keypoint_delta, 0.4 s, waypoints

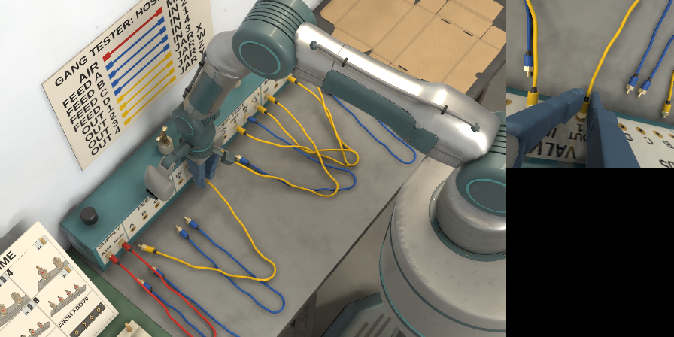R -161 1449 812, -5 100 -5, -64 -7 -77, 10. Camera 1502, -3 87 50, 100 3 0

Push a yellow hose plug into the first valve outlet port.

R492500507493499493505501508
